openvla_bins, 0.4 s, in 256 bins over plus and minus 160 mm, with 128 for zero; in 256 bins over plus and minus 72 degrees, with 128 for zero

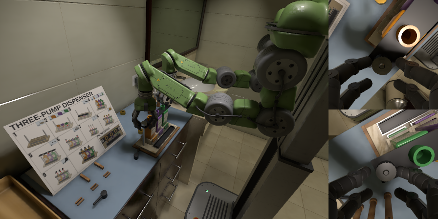R 8 -49 984, -8 85 52, -80 26 -54, 34, tips 19 -25 147, 18 25 147, -18 24 147, -18 -25 147. L -92 70 775, -8 85 53, 98 -2 18, 33, tips 18 25 147, 18 -24 146, -18 -24 146, -18 24 146. Base. Camera 650, 8 -85 -52

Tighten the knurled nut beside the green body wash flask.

126 129 125 128 127 127 65 128 128 128 128 128 128 128 128 128 128 128 128 127 129 125 127 128 128 68 128 128 128 128 128 128 128 128 128 128 128 128 128 128 128
